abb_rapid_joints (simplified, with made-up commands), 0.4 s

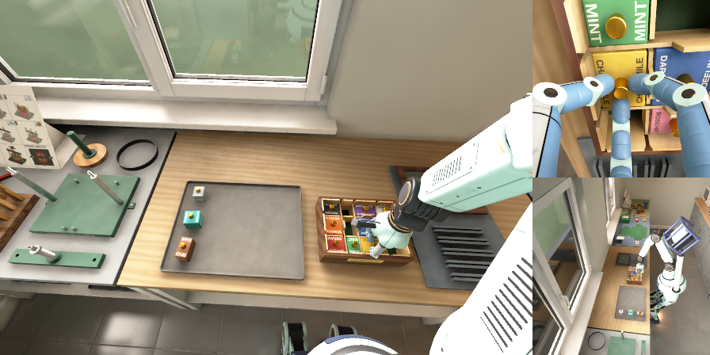R joints 15 17 139 5 17 14, 288 -86 68, 0 -1 -100, 83 -56 0, 16, tips 0 -16 146, 14 8 146, -14 8 146. Torso joints 270. Base. Head 3 54. Camera 46 214 709, 58 3 -81, 5 -100 0
MoveAbsJ [15.0,16.6,138.6,5.3,17.0,13.9], v10, fine, tool0;
g_MoveTo 16.3;
Set_thumb [0.0,-16.1,145.8];
Set_index [14.0,8.3,146.0];
Set_middle [-14.0,7.9,146.1];
Set_torso [269.6];
Set_base [0.0,0.0,0.0];
Set_head [2.9,54.3];

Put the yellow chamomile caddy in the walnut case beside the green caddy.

MoveAbsJ [14.4,13.6,138.8,4.3,19.7,15.6], v50, fine, tool0;
g_MoveTo 21.0;
Set_thumb [0.0,-20.3,146.6];
Set_index [17.0,10.3,145.9];
Set_middle [-17.3,9.8,146.1];
